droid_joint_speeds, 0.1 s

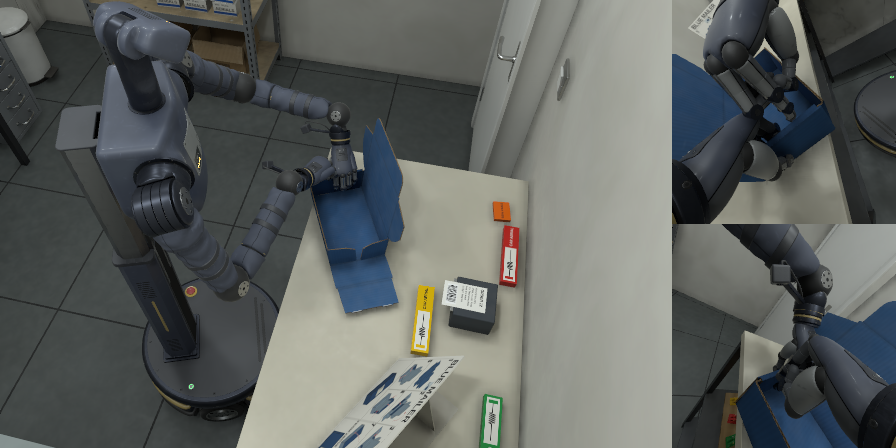R joints 14 4 -52 101 5 -49 12, 440 141 92, 24 26 -93, 65 67 36, 0, tips 21 44 80, 17 48 124, 6 44 74, -10 40 66, -22 39 60. L joints 32 33 -42 81 79 -72 -69, 491 156 34, 0 -1 -100, 1 100 -1, 3, tips 14 -38 123, 21 -56 124, 4 -56 123, -12 -55 120, -27 -58 108. Torso joints 824. Base. Camera 303 -999 1437, 9 58 -81, 99 -15 1

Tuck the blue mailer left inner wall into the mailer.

[-0.05, 0.03, 0.00, 0.10, -0.04, -0.02, 0.01, 1.00, 0.000, 0.000, 0.000, 0.000, 0.000, 0.000, 0.000, 0.000, 0.000, 0.000, 0.000, 0.000, 0.000, 0.000, 0.000, -0.04, 0.03, -0.01, 0.13, -0.04, 0.02, 0.08, 1.00, 0.000, 0.000, 0.000, 0.000, 0.000, 0.000, 0.000, 0.000, 0.000, 0.000, 0.000, 0.000, 0.000, 0.000, 0.000, 0.004, 0.000, 0.000, 0.00]
